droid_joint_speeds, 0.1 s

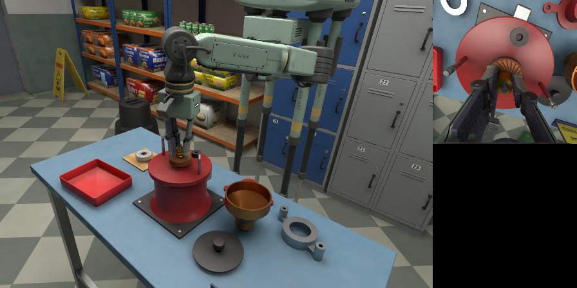R joints -57 103 82 90 77 97 -54, 759 97 177, 0 0 -100, -32 95 0, 19. Torso joints 606. Camera 1177 531 512, -70 -54 -47, -63 78 5

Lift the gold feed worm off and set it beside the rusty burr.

[0.02, 0.12, -0.11, -0.09, -0.11, 0.13, 0.03, 1.00, 0.000]
